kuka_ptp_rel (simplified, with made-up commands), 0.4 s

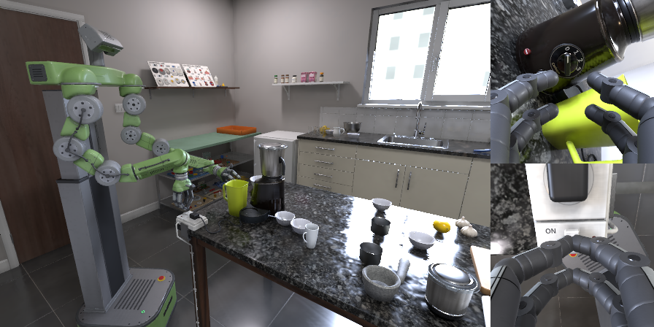R joints -26 -27 59 71 134 129 -76, 391 -42 77, 0 0 -100, -56 -83 0, 0, tips 18 -4 145, 18 5 145, -18 5 145, -18 -4 145. L joints 22 -13 61 21 106 -65 62, 637 196 125, 79 -57 -22, -13 -51 85, 26, tips 18 21 147, 18 -21 146, -18 -21 147, -18 21 147. Torso joints 744. Base. Camera 791 -1184 628, -7 96 -27, 100 7 -1

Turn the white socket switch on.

R: PTP_REL {A1 -0.24, A2 1.08, A3 -3.37, A4 -0.14, A5 2.45, A6 -4.02, A7 2.71}
R: SET_thumb({thumb_x -0.1, thumb_y -9.2, thumb_z 10.0})
R: SET_index({index_x 0.0, index_y 12.1, index_z 17.2})
R: SET_middle({middle_x 0.0, middle_y 11.7, middle_z 16.3})
R: SET_ring({ring_x 0.0, ring_y -12.3, ring_z 16.3})
L: PTP_REL {A1 0.06, A2 -0.33, A3 0.25, A4 0.16, A5 0.02, A6 -0.08, A7 0.05}
L: GRIP(25.8)
